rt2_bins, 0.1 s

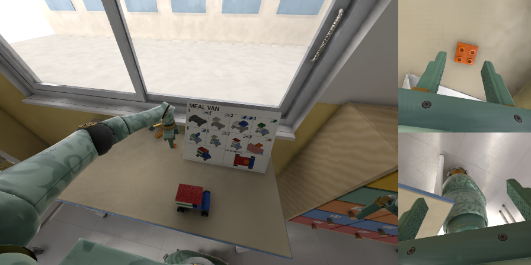R 295 -440 202, -16 1 -99, -76 -64 12, 110. L 605 259 41, 0 -1 -100, 97 22 0, 49. Base. Camera 161 16 614, 68 14 -72, 20 -98 0

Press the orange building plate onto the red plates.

0 128 128 128 128 128 128 0 128 128 124 128 128 128 140 128 128 128
